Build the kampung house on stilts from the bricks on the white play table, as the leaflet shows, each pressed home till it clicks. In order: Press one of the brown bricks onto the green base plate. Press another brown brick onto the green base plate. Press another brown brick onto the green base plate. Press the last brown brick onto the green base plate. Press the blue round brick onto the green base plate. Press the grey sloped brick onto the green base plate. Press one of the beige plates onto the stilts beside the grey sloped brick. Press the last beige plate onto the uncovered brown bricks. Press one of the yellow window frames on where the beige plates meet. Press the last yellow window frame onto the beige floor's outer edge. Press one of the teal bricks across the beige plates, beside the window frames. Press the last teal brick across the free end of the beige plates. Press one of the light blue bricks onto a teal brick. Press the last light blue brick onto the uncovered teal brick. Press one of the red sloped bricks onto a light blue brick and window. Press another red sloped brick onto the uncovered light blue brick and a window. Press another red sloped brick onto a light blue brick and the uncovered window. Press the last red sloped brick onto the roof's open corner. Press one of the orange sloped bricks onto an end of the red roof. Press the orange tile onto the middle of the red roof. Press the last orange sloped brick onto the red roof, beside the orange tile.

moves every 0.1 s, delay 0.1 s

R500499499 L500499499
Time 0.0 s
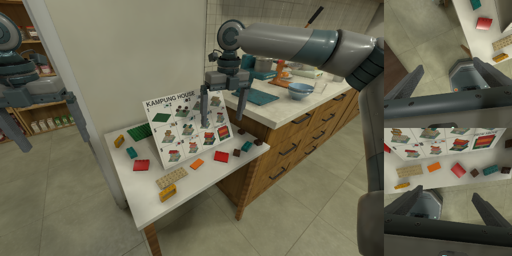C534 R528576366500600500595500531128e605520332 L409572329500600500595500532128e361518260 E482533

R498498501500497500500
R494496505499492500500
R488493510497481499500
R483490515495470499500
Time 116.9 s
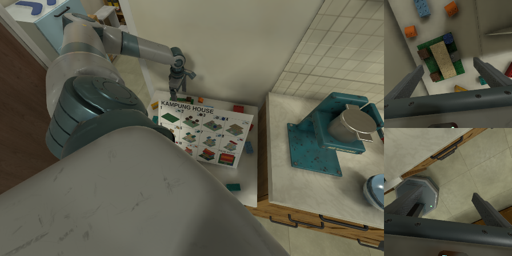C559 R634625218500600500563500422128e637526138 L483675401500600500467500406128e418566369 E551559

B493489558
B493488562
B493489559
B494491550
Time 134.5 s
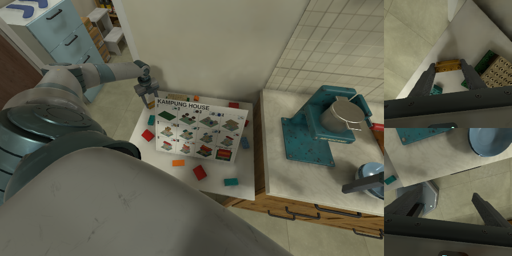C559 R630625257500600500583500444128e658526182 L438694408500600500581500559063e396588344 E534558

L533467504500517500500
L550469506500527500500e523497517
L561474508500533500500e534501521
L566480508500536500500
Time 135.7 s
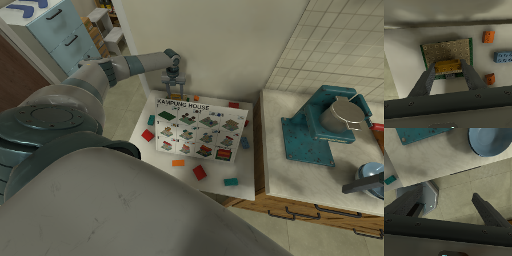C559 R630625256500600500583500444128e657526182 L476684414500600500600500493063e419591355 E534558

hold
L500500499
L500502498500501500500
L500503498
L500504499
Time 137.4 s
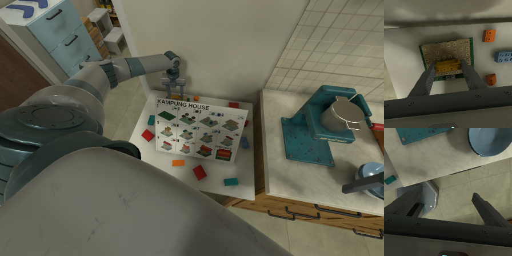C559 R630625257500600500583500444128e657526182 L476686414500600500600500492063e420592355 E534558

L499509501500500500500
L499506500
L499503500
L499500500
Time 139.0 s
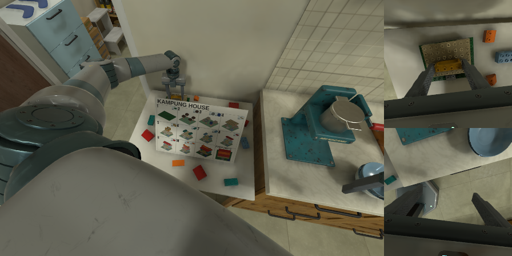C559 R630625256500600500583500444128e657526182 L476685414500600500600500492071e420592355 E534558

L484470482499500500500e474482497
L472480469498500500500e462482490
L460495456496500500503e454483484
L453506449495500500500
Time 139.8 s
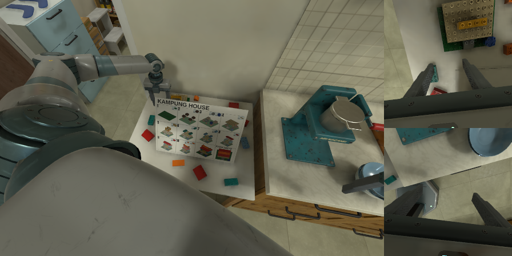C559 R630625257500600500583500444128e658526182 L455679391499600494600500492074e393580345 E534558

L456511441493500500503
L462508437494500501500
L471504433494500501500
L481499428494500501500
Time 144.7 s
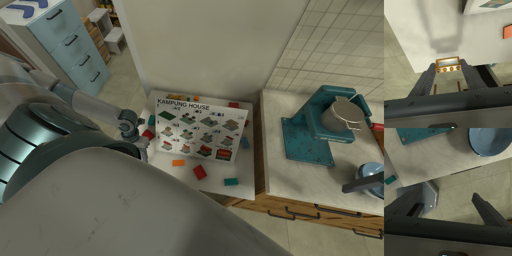C559 R631625257500600500583500444128e658526183 L436686311494596471598500479063e373569331 E534558

L487485572500543500500
L487488571500545500500
L487489569501546500500
L488490567501547501500
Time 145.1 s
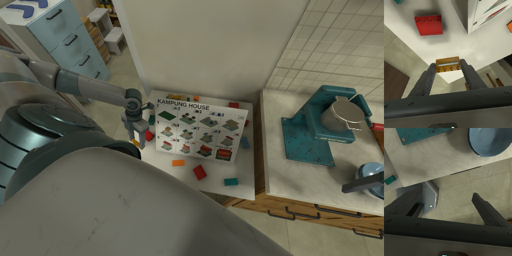C559 R631625257500600500583500444128e658526182 L431680335482596477577499436063e375568333 E534558

L492490565501547501500
L496490564501547500500
L504490562501547500500
L511490561501547500500
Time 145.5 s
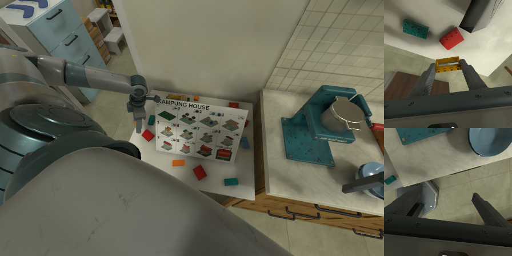C559 R630625257500600500583500444128e658526182 L428677358472596490530499405063e379570337 E534558

L521490557501547500500
L529490554501547500500e519508515
L536491551501547500500
L540491549501546500500
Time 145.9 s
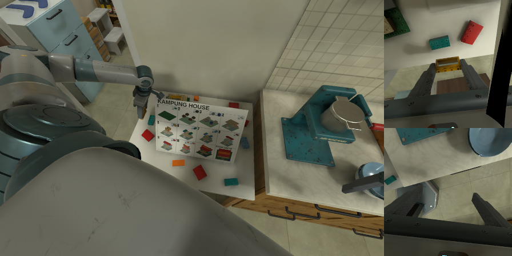C559 R630625257500600500583500444128e658526182 L434673379472596507474499403063e384572341 E534558

L543491548501546500500
L545490549501546499500
L548490551501547499500
L550490553501547499500
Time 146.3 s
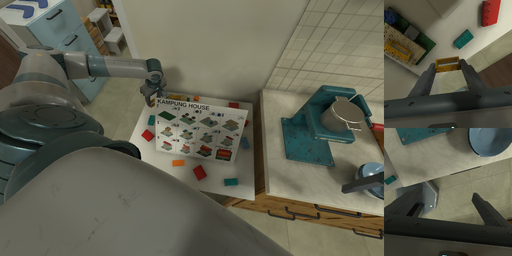C559 R630625257500600500583500444128e658526182 L448671396480596521427499432063e391576346 E534558

L553490554501545499500
L553493554501542499500
L548501548501535500500e540508520
L539510538501528500500
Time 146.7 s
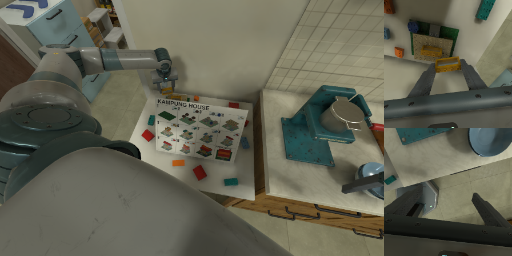C559 R630625257500600500583500444128e658526182 L466668415494596528402500480063e402578352 E534558

L524515523501518500500
L511515511501510499500
L502511502501504499500
hold
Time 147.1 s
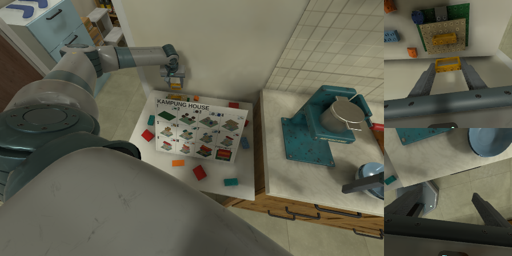C559 R630625256500600500583500444128e657526182 L477672426502596529400500506063e411581356 E534558

L499501498
hold
hold
hold
hold
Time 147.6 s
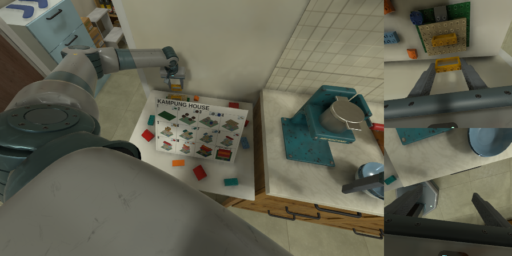C559 R630625257500600500583500444128e657526182 L477674426503595530400500508063e411582356 E534558

hold
L500508499
L501517499
L501524498
L501524499
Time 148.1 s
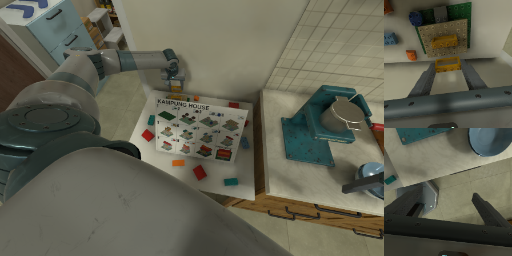C559 R630625257500600500583500444128e657526182 L477677426503596529400500508063e412583356 E534558

L500518499
L499512499
L500506499
L500504499
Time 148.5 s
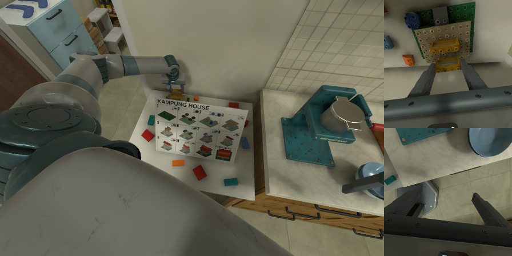C559 R630625256500600500583500444128e657526182 L477684426503596530400500508063e414586355 E534558

L499502499
L497500499
L498500501
L500500502
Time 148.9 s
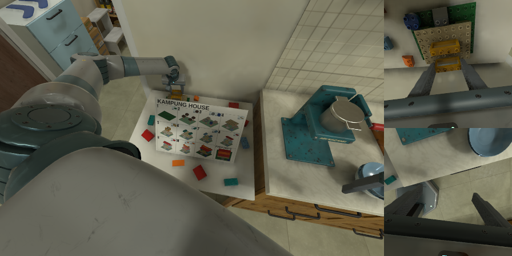C559 R630625257500600500583500444128e657526182 L477685426503595530400500508063e415587355 E534558

L503499500
L504499498
L502499496
L498500495
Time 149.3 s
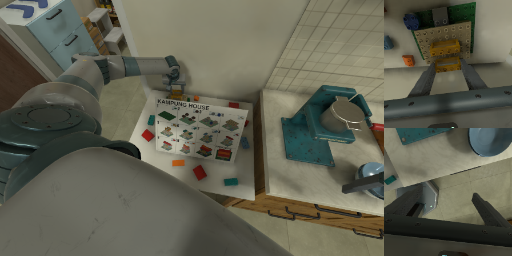C559 R630625257500600500583500444128e657526182 L478685426503595530400500508063e415587356 E534558

L497502497
L497505500
L499507501
L499509501
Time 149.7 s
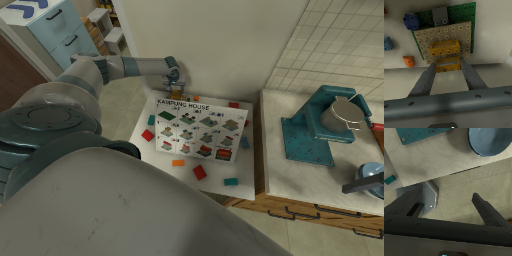C559 R630625257500600500583500444128e657526183 L477685426503595530400501508063e415587356 E534558

hold
hold
L498503500
L498500500
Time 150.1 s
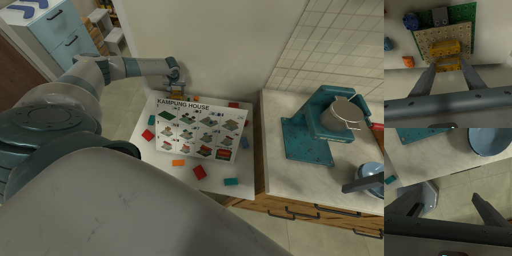C559 R630625257500600500583500444128e657526183 L478686426503595530400500507063e416588356 E534558

L498499500
hold
hold
hold
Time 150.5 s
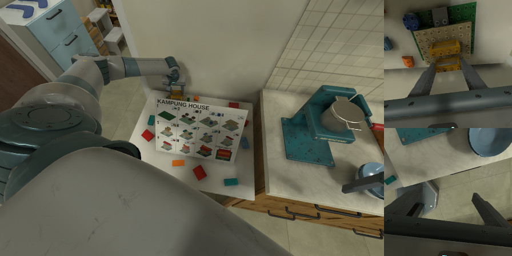C559 R630625257500600500583500444128e657526182 L477686426503595530400500508063e415587355 E534558

hold
L500499499500500500510
L500499499500500500508
hold
hold
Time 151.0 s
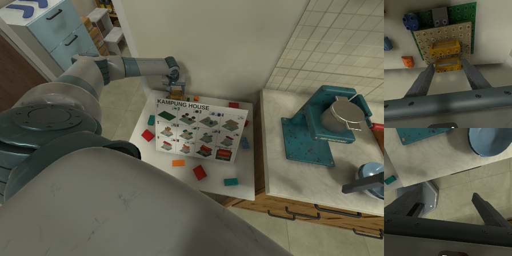C559 R630625256500600500583500444128e657526182 L477686426502596530400500508071e415588355 E534558

L500497499
L500491499
L499482499
L495473495499496500500
L490469488498490500500
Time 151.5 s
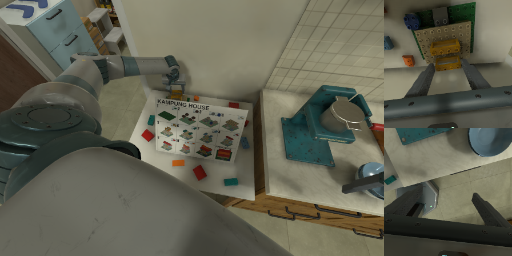C559 R630625256500600500583500444128e657526182 L477683426502595530400500507071e414586355 E534558

L478475475496479500500
L468487463494470499503
L461499455492463498500
L461506454492459497500
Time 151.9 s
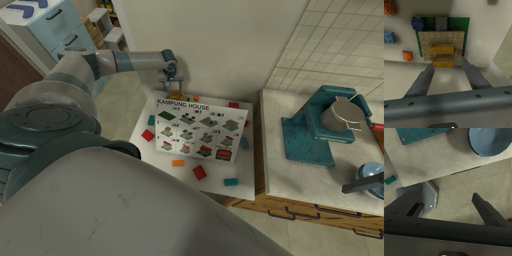C559 R630625256500600500583500444128e657526182 L471675419497597526401501487074e407582354 E534558

L463509455492457497500e479497489
L465510456492457496503e478493489
L465509457492457495500e475493486
L466510456493457494503e472492483
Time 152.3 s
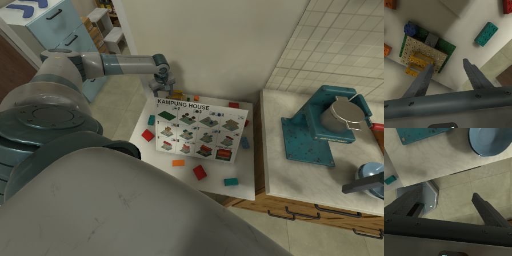C559 R630625257500600500583500444128e658526182 L458677403491599514420501440077e398580349 E534558

L466511456495457493500
L466515456496459493500
L469520461497464493500
L475524468497471494500
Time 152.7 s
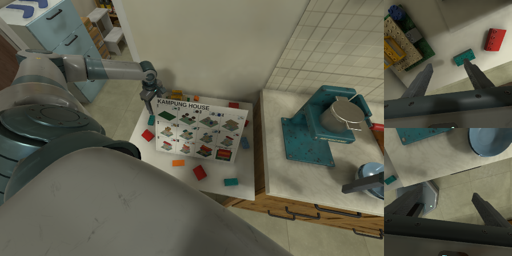C559 R630625257500600500583500444128e658526182 L446682388495600503460501408080e387576342 E534558

L485523480498480496500
L493519490499489498500
L498511496
L499505498
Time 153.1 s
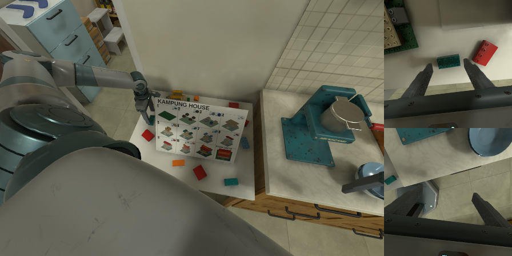C559 R631625257500600500583500444128e658526182 L440691380500600500488500401080e383576338 E534558

hold
hold
L500504499
L501509499
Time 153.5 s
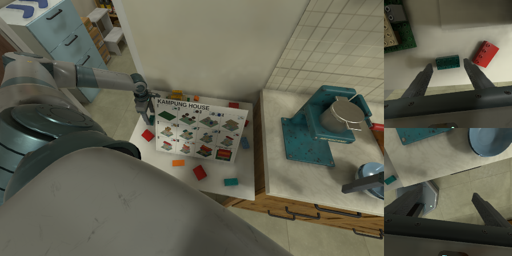C559 R630625257500600500583500444128e658526182 L440692380500600500488500401080e382576338 E534558

L501513499
L500513500
L500510500
L500507499
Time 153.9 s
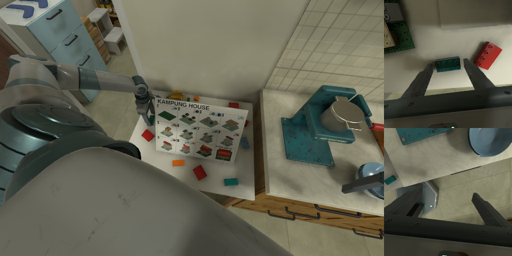C559 R630625257500600500583500444128e658526182 L440696380500600500488500401080e384579339 E534558

hold
hold
hold
L500499499500500500460
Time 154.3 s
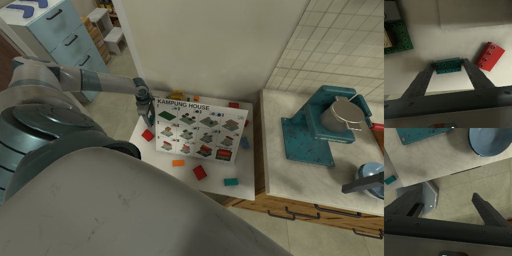C559 R630625257500600500583500444128e658526182 L440698380500600500488500401080e384580339 E534558

L500499499500500500460
L500499499500500500460
L500499499500500500490
L500499499500500500490
L500499499500500500490
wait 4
L500492500
L501483502
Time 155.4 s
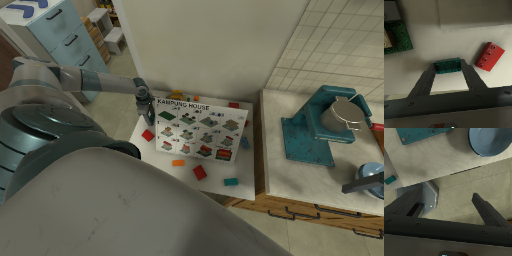C559 R630625257500600500583500444128e658526182 L440698380500600500488500401062e385580339 E534558

L507471512
L514465523500499500500
L523463537
L529466547500498500500
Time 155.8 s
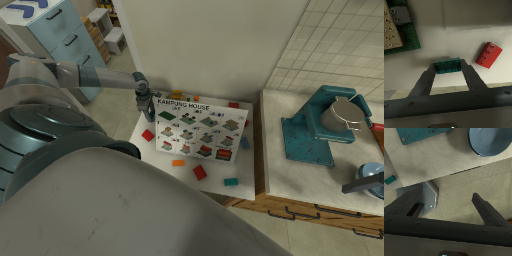C559 R630625257500600500583500444128e658526182 L442690384500600500488500401062e384577340 E534558

L533469553
L534471556e541510527
L534474555501499500500
L532477553501498500500
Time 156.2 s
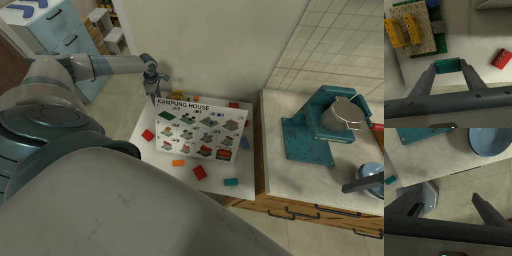C559 R630625257500600500583500444128e658526182 L452679401500600499490499400062e395580347 E534558

L528489545
L522500535
L513510521
L506512510
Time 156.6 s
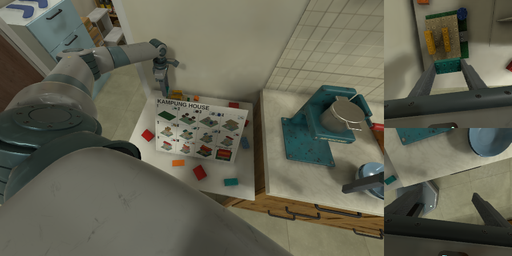C559 R630625257500600500583500444128e657526182 L463674418501600499492499400062e410583355 E534558

L501509502
hold
hold
hold
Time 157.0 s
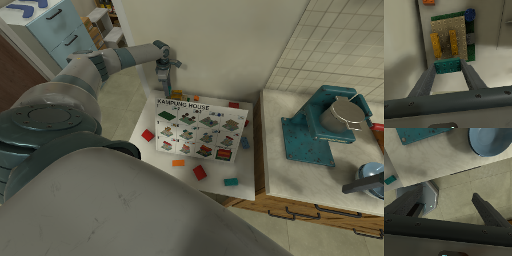C559 R630625256500600500583500444128e657526182 L464677420501600500492500400062e414585355 E534558

hold
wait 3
L500508500
L500517500500499500500
L501524500
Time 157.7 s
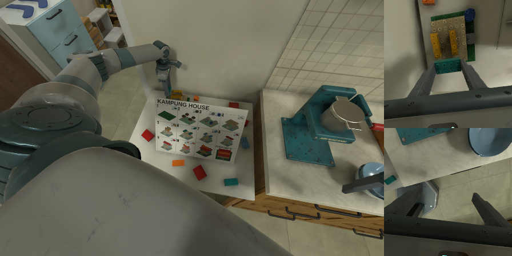C559 R630625257500600500583500444128e657526182 L464678421500600500492500400062e414586356 E534558

L501523500
L501518499
L502512498
L501507499
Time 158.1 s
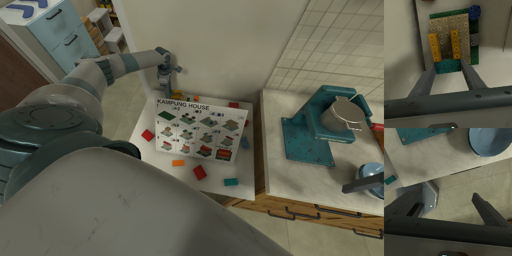C559 R630625256500600500583500444128e657526182 L465687421500600500493500400062e418590355 E534558

L501504499
L500502501
L501500501
L502500500
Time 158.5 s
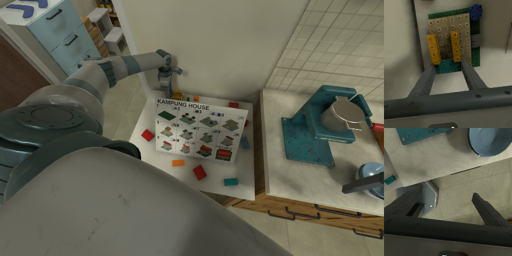C559 R630625257500600500583500444128e657526182 L465688421500600500493500400062e419591355 E534558

L502500498
L500500496
L499500495
L498503497
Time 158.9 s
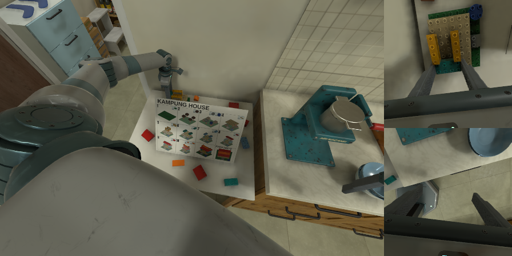C559 R630625257500600500583500444128e657526182 L465688421500600500493500400062e419591355 E534558

L498506499
L499509500
L499512500
L499513500
